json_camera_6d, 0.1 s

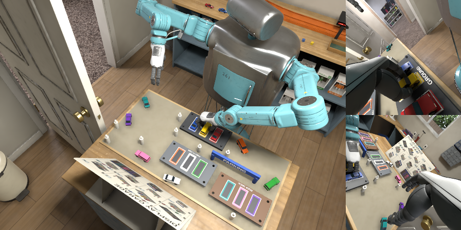R -61 -176 1119, -2 59 81, -21 79 -58, 80, tips 15 0 124, 21 94 125, 4 94 125. L 159 60 1211, -3 59 80, 85 44 -30, 22, tips 16 -28 124, 21 -65 125, 4 -65 125. Base. Camera 1910, 2 -59 -81
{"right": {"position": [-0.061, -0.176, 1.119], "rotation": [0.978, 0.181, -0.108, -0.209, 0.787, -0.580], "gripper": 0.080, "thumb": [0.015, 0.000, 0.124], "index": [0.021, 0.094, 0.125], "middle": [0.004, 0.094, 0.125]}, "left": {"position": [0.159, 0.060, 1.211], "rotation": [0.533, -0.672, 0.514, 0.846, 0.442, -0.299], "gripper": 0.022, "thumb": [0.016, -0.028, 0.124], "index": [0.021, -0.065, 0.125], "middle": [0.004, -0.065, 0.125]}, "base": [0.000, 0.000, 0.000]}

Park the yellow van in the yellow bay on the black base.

{"right": {"position": [-0.061, -0.176, 1.120], "rotation": [0.978, 0.181, -0.107, -0.209, 0.788, -0.580], "gripper": 0.080, "thumb": [0.015, -0.001, 0.124], "index": [0.021, 0.094, 0.125], "middle": [0.004, 0.094, 0.125]}, "left": {"position": [0.160, 0.060, 1.210], "rotation": [0.532, -0.673, 0.513, 0.846, 0.439, -0.302], "gripper": 0.007, "thumb": [0.016, -0.035, 0.122], "index": [0.021, -0.061, 0.124], "middle": [0.004, -0.064, 0.125]}, "base": [0.000, 0.000, 0.000]}
